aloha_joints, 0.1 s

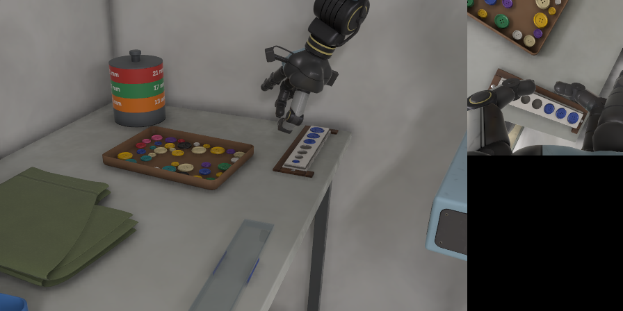R joints 9 18 -13 139 84 16 -46, 561 -134 79, 41 6 -91, 53 -83 18, 29, tips 0 -28 158, 30 124 158, 0 25 160, -30 122 159. Torso joints 436. Base. Camera 108 836 479, 46 -78 -42, -86 -51 0
[0.166, 0.320, -0.228, 2.422, 1.465, 0.281, -0.810, 0.19, 0.000, -0.028, 0.158, 0.030, 0.124, 0.158, 0.000, 0.025, 0.160, -0.030, 0.122, 0.159, 0.436, 0.000, 0.000, 0.000]

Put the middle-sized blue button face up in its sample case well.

[0.149, 0.318, -0.202, 2.424, 1.541, 0.290, -0.674, 0.19, 0.000, -0.027, 0.158, 0.030, 0.125, 0.157, 0.000, 0.025, 0.160, -0.030, 0.125, 0.157, 0.436, 0.000, 0.000, 0.000]
